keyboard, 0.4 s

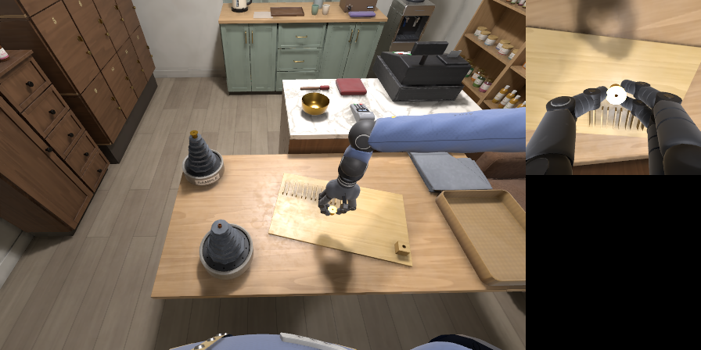R 269 796 489, 0 100 1, -98 0 21, 19, tips 0 -19 176, 15 21 178, -15 22 178. Base. Head 0 50. Camera 1726, 0 77 64, 100 1 0

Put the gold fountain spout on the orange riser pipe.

> a100 r41 s26 q13 x15 B 0 0 -0.1
